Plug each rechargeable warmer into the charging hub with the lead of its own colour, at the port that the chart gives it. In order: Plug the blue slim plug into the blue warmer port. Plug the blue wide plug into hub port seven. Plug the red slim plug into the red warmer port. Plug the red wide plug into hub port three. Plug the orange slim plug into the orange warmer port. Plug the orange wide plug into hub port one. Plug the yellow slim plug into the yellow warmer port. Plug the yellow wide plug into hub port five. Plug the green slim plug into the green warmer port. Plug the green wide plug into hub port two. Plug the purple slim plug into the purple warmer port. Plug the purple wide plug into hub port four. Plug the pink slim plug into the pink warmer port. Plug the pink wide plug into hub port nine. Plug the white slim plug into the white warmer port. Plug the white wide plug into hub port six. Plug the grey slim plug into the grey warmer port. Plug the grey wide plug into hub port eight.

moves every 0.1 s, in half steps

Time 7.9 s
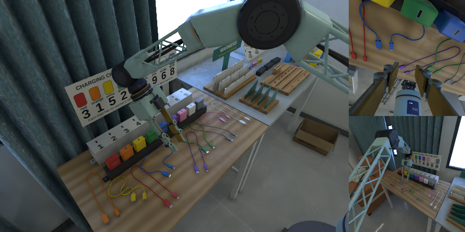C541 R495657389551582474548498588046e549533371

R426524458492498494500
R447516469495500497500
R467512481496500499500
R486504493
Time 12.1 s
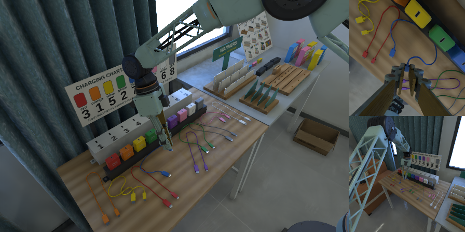C541 R488655389523594475518521596012e559514370

R500456533496482534500
R502454534496480534500
R502456533496480534500
R504460532496480534500
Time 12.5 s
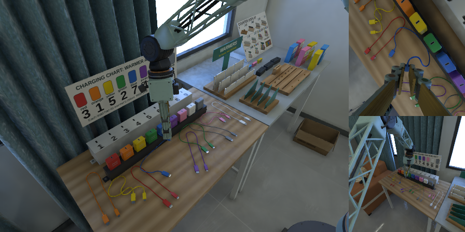C541 R488646396504597474498526597012e571500373

R502464533496482534500
R504472532496482534500
R505476530494480534500
R509486527494480534500
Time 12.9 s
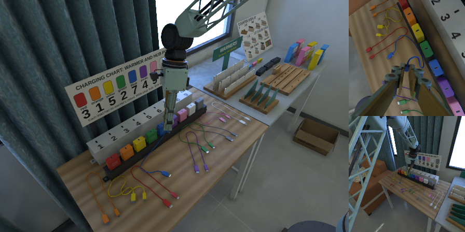C541 R489641401487595471481526595012e582491377

R509490527494480534500
R508494525494482536500
R508494525494482536500
R508494525494480534500
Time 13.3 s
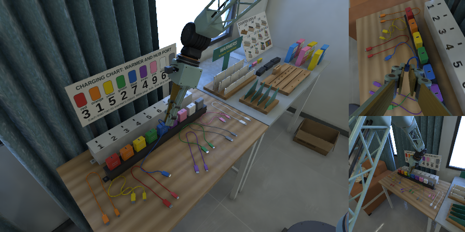C541 R491639407467587464459521589012e590488384

R506494525494480534500
R504498526494480534500
R504500524492480535500
R501506522492480535500
